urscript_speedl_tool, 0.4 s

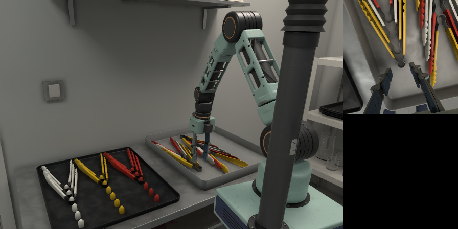R 139 538 1065, 0 100 0, 84 0 54, 50. Base. Camera 614, 1 31 95, 100 -3 0

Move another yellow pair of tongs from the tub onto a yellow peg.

speedl(in_tool([0.000, 0.006, 0.099, 0.00, 0.00, -0.02]), a=5)
rq_move(163)
set_base([0.000, 0.000, 0.000])
